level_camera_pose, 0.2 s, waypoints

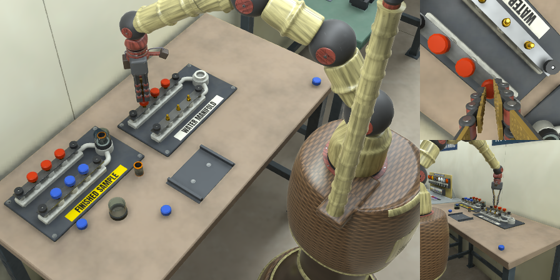R -222 1306 1330, 0 100 0, 15 0 -99, 12. Base. Camera 2297, 0 76 66, 100 0 0
R445827582500600500515500401012 B500500500

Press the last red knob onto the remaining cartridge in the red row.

R445828582500600500515500401012
